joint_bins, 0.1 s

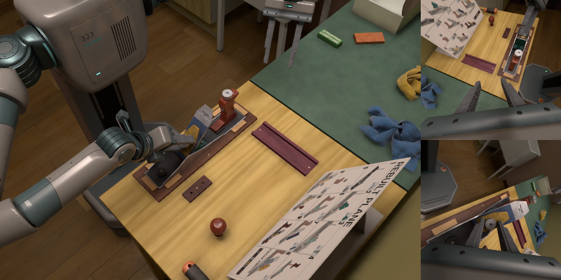R joints 80 47 -87 137 -99 47 -60, 424 -11 75, 1 71 -71, 51 60 61, 38. L joints 113 81 -96 128 -70 72 -13, 471 323 193, 25 -44 -86, -87 -50 0, 58. Torso joints 644. Base. Camera 906 -346 959, -41 37 -83, 70 71 -3

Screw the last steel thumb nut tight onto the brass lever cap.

130 128 124 129 125 125 87 75 128 128 128 128 128 128 128 116 128 128 128 128
